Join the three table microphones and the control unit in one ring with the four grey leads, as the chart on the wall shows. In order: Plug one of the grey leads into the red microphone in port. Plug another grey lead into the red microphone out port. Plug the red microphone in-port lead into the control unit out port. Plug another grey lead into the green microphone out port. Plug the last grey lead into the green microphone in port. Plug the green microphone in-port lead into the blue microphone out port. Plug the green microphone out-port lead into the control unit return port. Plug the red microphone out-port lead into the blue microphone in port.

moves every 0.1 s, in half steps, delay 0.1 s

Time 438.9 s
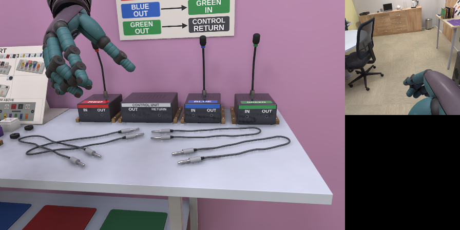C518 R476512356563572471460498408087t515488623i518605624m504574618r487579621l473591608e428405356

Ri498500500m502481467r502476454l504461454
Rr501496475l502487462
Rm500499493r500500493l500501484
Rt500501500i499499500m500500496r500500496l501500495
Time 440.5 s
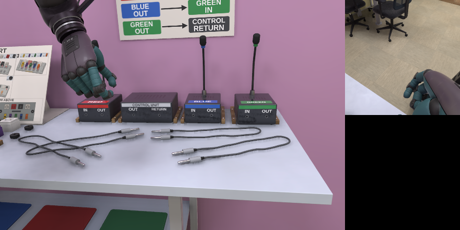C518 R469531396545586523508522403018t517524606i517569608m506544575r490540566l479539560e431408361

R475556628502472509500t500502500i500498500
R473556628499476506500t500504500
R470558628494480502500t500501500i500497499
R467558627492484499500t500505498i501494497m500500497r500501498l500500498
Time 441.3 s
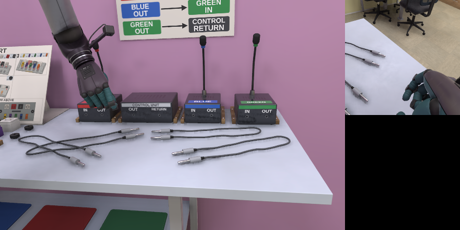C518 R458552441535590525529515405009t517529605i518563607m506544572r490541565l479539559e435435392

R464560601484500490500l500500501
R469554582485500491500
R480544558488502492500
R489538540492502493500
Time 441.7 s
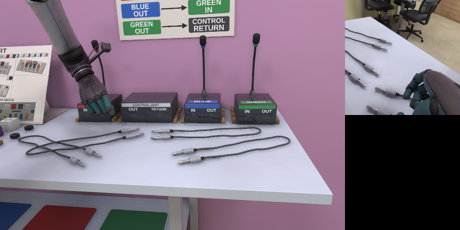C518 R452562458540590516529504404013t517527606i517566607m506544574r490541566l479539559e426457408

R496528524
hold
hold
hold
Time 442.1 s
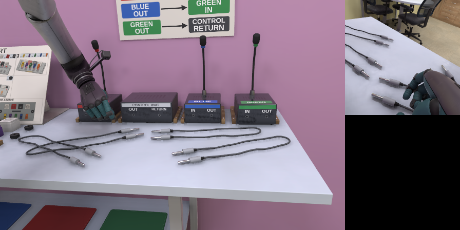C518 R451567463542590513528500404013t517527606i517566607m506544574r490541566l479539559e421468413

R500498497500500500500
hold
R502500496
R508506494
R516512487
R523518484500498500500
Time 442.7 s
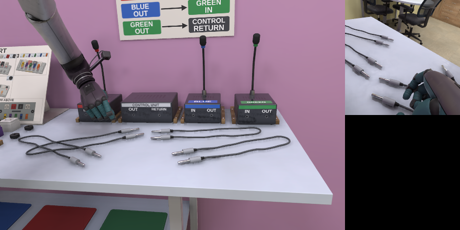C518 R451567462542590513528500404013t517527606i517566607m506544574r490541566l479539559e421468413

R528524480
R528530480
R526534484
R518538490
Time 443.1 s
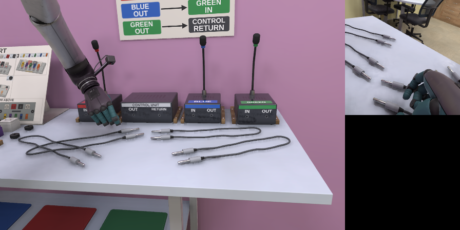C518 R455571460542590513529500404013t517527606i517566607m506544574r490541566l479539559e424470412

R515536496
R509534498
R507528499
R504520499
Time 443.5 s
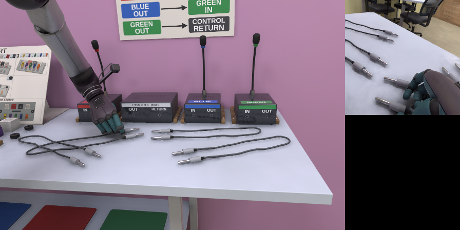C518 R458578459542590513529500404013t517527606i517566607m506544574r490541566l479539559e425475412

R503512500
Ri500500501
hold
Rt500499502
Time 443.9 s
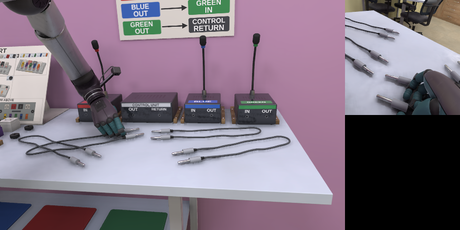C518 R459579459542590513529500404012t517528605i517566607m506544574r490541566l479539559e424477412

hold
hold
Rt500498503
R503510497i499500502
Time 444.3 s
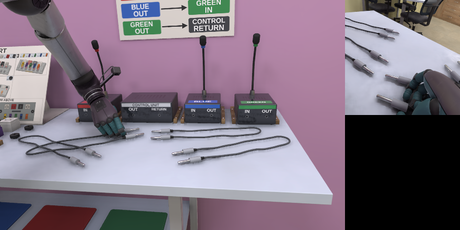C518 R459579459542590513529500404012t517528605i518566607m506544574r490541566l479539559e424477412

R503508497
R500504500
R500500503t500504501i500495501
hold
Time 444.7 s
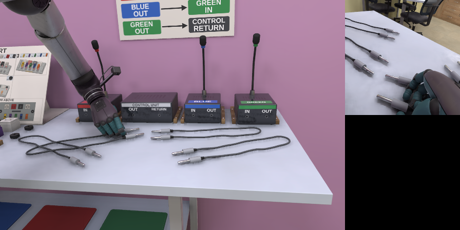C518 R459579459542590513529500404011t518528607i517566608m506544574r490541566l479539559e424477412

Rt500504500i501495500
Ri501494500
Ri501494500
Rt499502500i500495500
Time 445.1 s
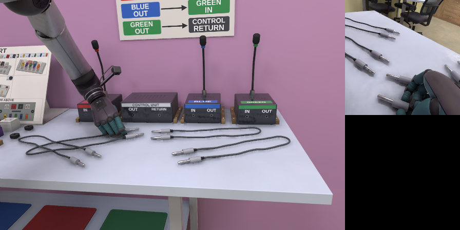C518 R459579460542590513529500404004t518533607i518560608m506544574r490541566l479539559e424477412

Rt500501498i501497498
Rt501509495i502491494m500500497r500500498l500500498
Rt502515491i503485490r500500497l501500497
Ri502487492m500500497
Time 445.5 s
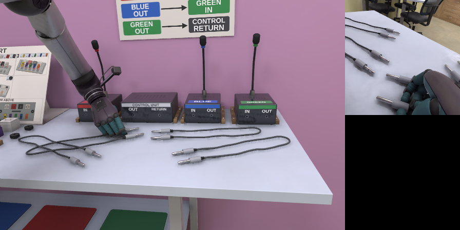C518 R459579460542590513529500404002t518533605i519557607m506544573r490541565l479539559e424478412

Rt501511495i501490495m500500497r500500497l501501497
Rt500507497i500492497m500500497r500500497
Ri501492497m500500497l500500498
Rm500500497r500500497l500500498
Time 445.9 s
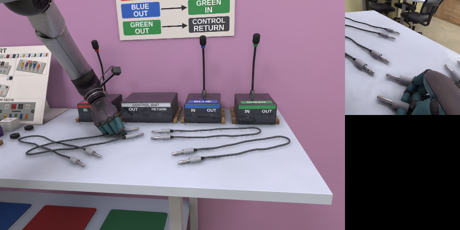C518 R459579460542590513529500404001t518534606i518557607m506544569r490540561l479540555e424477412

Rt501508496i502491495m500500497l500500498
Rt500507497i501492496m500500497r500501497l500501498
R499498498500498500500m500500497l500501498
R496486498500496500500r500501498
